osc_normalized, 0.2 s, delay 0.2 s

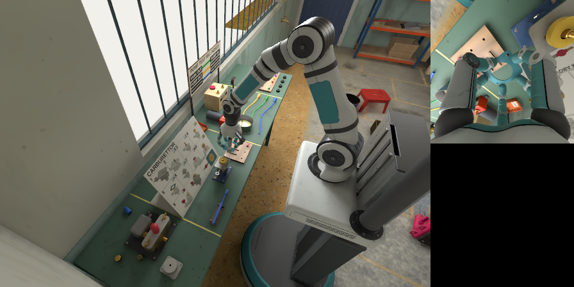R 484 -117 113, 0 0 -100, 100 -3 0, 54, tips 0 -29 147, 38 -12 146, 22 31 146, -21 30 146, -37 -12 146. Base. Camera 236 612 935, 28 -62 -73, -91 -40 -1

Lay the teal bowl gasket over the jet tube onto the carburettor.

[0.007, 0.236, 0.142, 0.000, 0.000, 0.000, 0.51, 0.000, 0.000, 0.000, 0.000, 0.000, 0.000, 0.000, 0.000, 0.000, 0.000, 0.000, 0.000, 0.000, 0.000, 0.000, 0.000, 0.000, 0.000]
